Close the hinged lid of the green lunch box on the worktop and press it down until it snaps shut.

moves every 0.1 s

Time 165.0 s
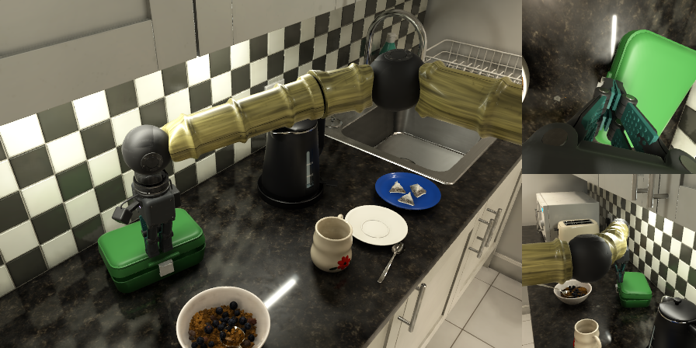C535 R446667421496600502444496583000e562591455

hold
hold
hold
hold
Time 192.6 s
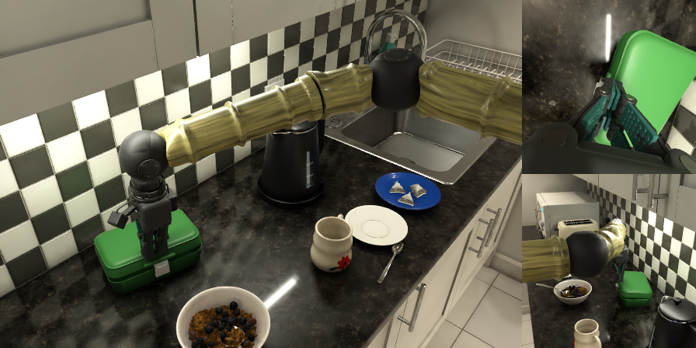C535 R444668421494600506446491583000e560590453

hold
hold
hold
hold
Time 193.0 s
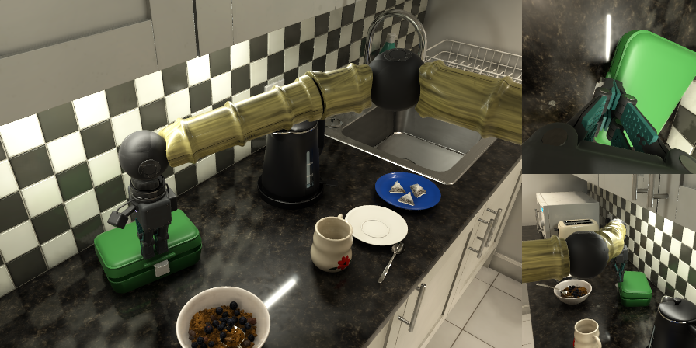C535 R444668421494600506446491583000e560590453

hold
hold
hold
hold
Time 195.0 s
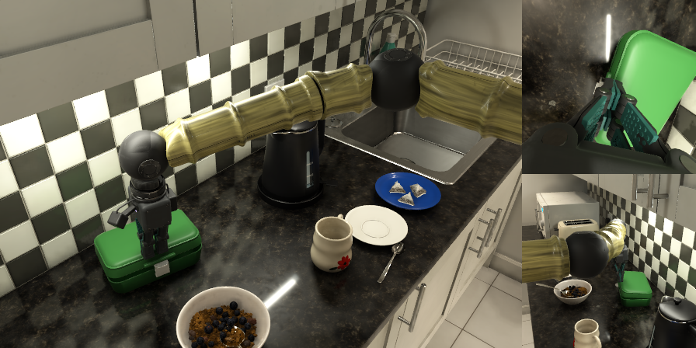C535 R444668421494600506446491583000e560590453

hold
hold
hold
hold
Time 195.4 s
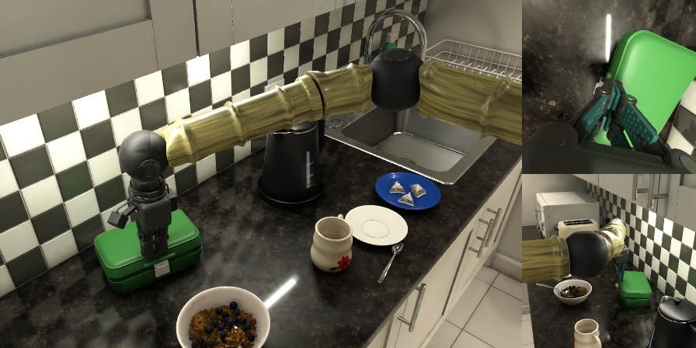C535 R444668421494600506446491583000e560590453

hold
hold
hold
hold
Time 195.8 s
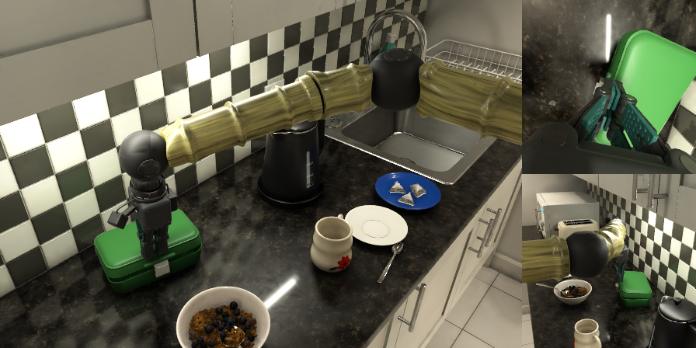C535 R444668421494600506446491583000e560590453

hold
hold
hold
hold
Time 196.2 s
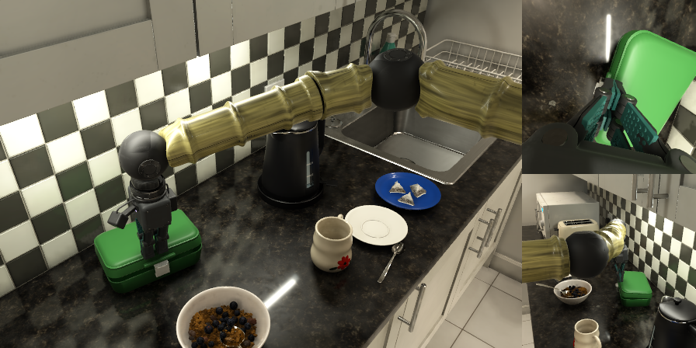C535 R444668421494600506446491583000e560590453

hold
R501531502
hold
hold
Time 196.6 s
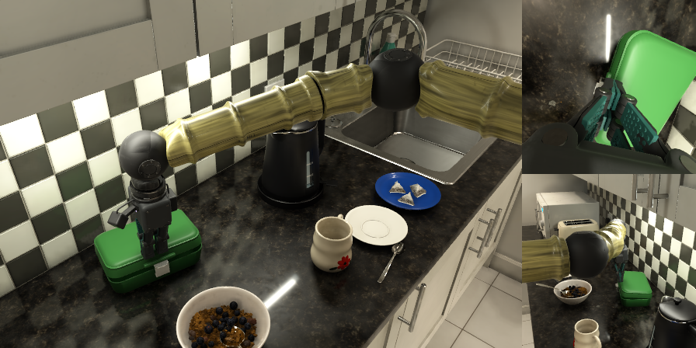C535 R444668421494600506446491583000e560590453

hold
hold
hold
hold
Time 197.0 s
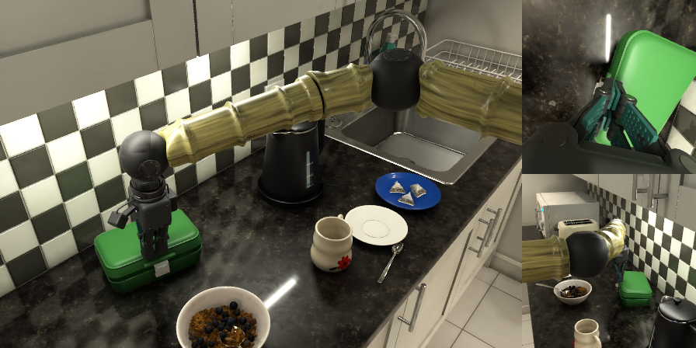C535 R444668421494600506446491583000e560590453

hold
hold
hold
hold
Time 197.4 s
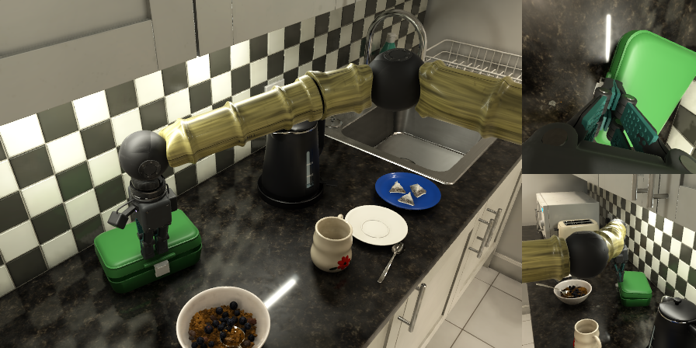C535 R444668421494600506446491583000e560590453

hold
hold
hold
hold
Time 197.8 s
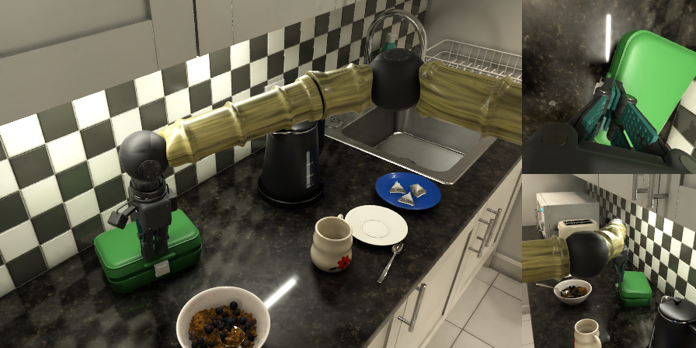C535 R444668421494600506446491583000e560590453

hold
hold
hold
hold
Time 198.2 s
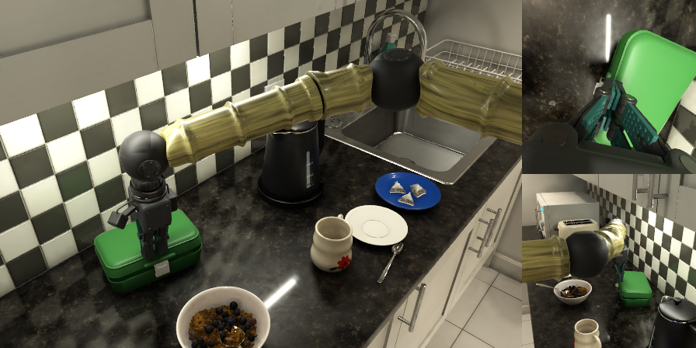C535 R444668421494600506446491583000e560590453

hold
hold
hold
hold
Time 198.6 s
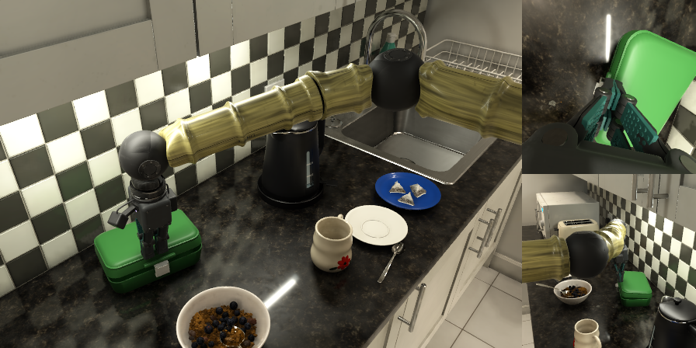C535 R444668421494600506446491583000e560590453

hold
hold
hold
hold
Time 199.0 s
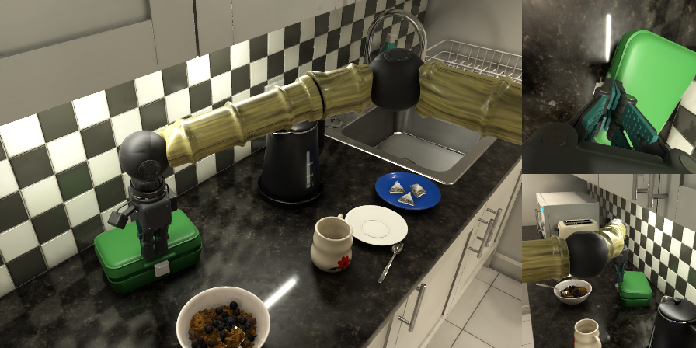C535 R444668421494600506446491583000e560590453

hold
hold
hold
hold
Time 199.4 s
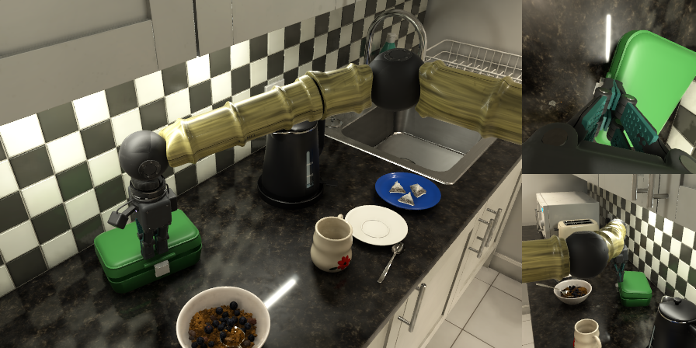C535 R444668421494600506446491583000e560590453

hold
hold
hold
hold
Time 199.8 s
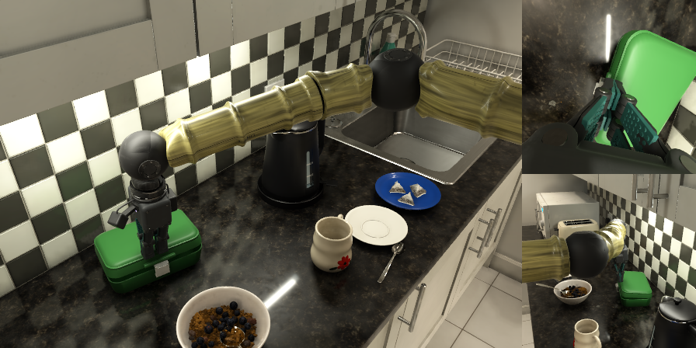C535 R444668421494600506446491583000e560590453

hold
hold
hold
hold
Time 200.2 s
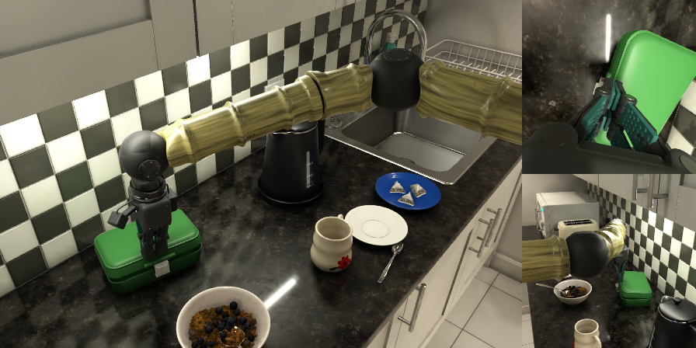C535 R444668421494600506446491583000e560590453

hold
hold
hold
hold
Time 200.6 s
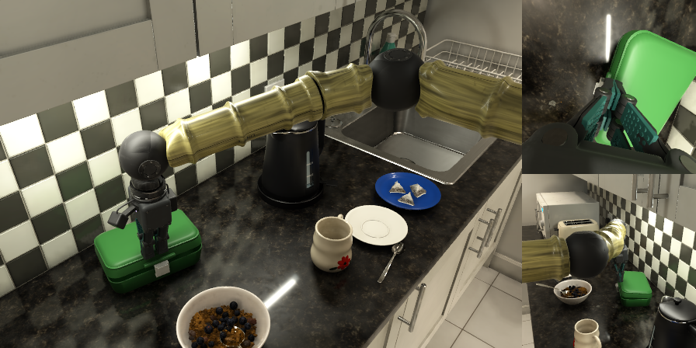C535 R444668421494600506446491583000e560590453

hold
hold
hold
hold
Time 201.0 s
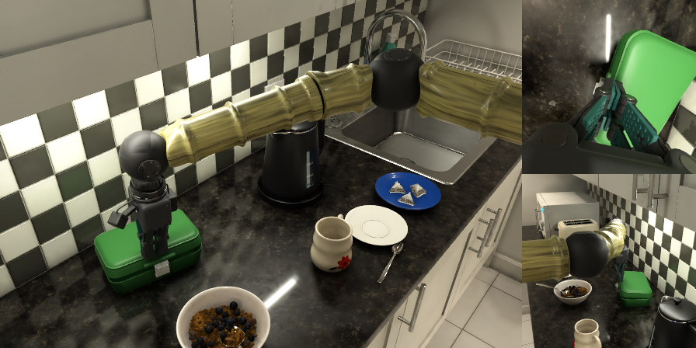C535 R444668421494600506446491583000e560590453

hold
hold
hold
hold
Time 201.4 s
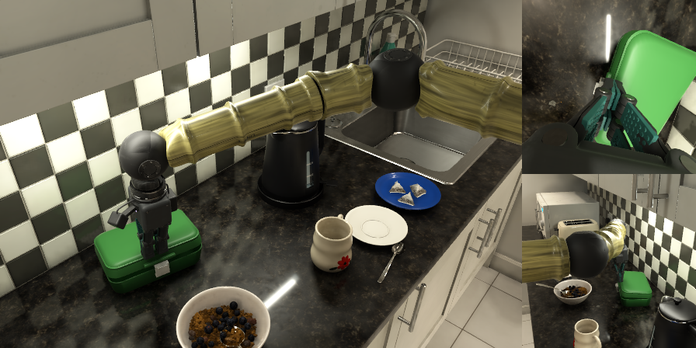C535 R444668421494600506446491583000e560590453

hold
hold
hold
hold
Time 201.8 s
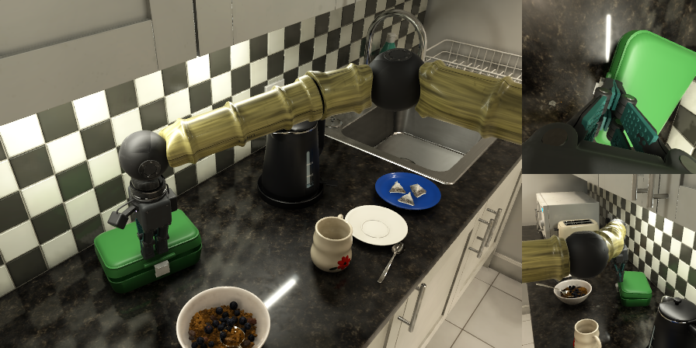C535 R444668421494600506446491583000e560590453

hold
hold
hold
hold
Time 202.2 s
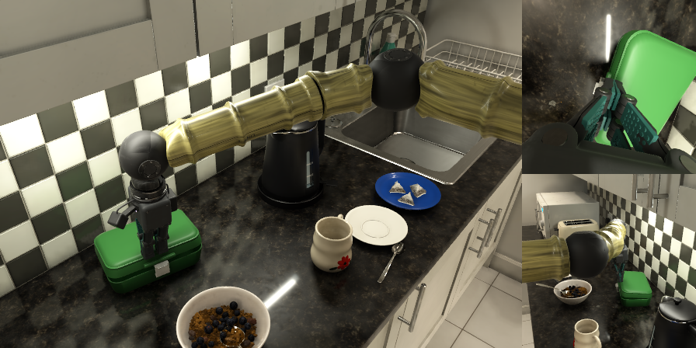C535 R444668421494600506446491583000e560590453

hold
hold
hold
hold
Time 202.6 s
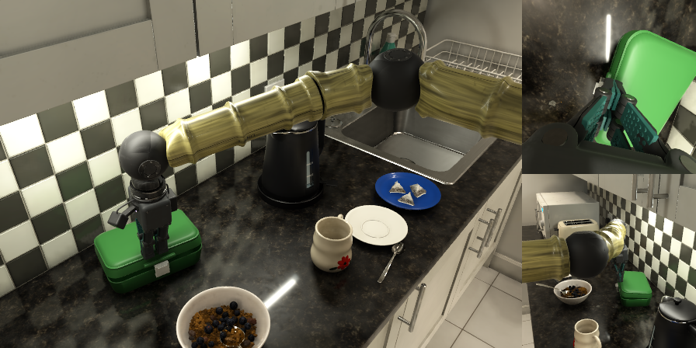C535 R444668421494600506446491583000e560590453

hold
hold
hold
hold
